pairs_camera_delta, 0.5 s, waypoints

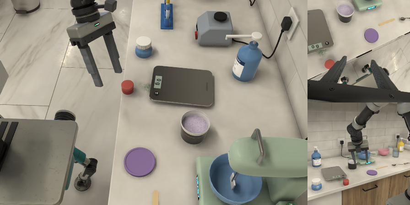R -132 -79 849, 23 84 48, -57 52 -64, 74. Camera 1710, 2 -62 -79

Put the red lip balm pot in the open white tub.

position x=+29 y=-26 z=+112 rotation rx=+12.9 ry=-11.8 rz=-9.1 grip=-4
